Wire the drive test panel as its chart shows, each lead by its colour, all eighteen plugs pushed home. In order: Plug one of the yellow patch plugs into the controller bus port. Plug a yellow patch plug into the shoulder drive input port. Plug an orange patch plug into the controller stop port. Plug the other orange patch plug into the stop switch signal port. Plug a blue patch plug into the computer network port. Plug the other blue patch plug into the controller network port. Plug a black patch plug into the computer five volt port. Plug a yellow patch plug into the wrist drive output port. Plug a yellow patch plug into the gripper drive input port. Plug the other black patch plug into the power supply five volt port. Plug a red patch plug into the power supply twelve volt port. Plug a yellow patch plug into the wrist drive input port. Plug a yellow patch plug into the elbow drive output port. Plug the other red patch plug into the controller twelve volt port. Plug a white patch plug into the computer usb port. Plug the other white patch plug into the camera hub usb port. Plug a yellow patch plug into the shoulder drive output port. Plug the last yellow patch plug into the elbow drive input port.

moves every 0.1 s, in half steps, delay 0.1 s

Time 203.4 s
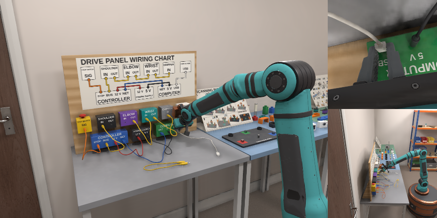C514 R513616570470567567409500459015

R495498511
R493498515
R493498516
R495498515
hold
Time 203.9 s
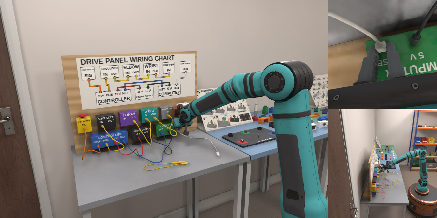C514 R513616572470568567409500459015

R499498506
R501498503
R503498499
hold
R503498497
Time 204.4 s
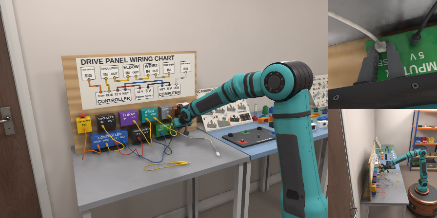C514 R513616572470567567409500459015

hold
hold
R503498499500500500514
R503498499500500500511
hold
hold
